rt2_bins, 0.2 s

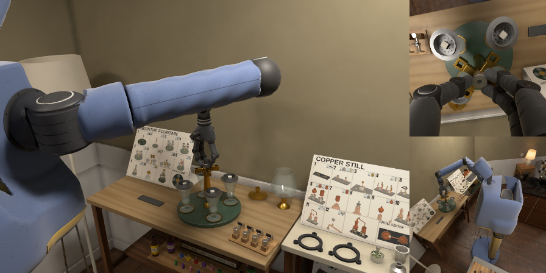R 758 -332 245, 0 0 -100, 43 90 0, 15, tips 0 -19 176, 15 20 179, -15 17 178. Base. Camera -540 -864 891, 87 36 -35, 36 -93 -6

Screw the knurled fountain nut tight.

0 127 129 128 128 127 55 254 128 128 128 128 128 128 128 128 128 128 128 128
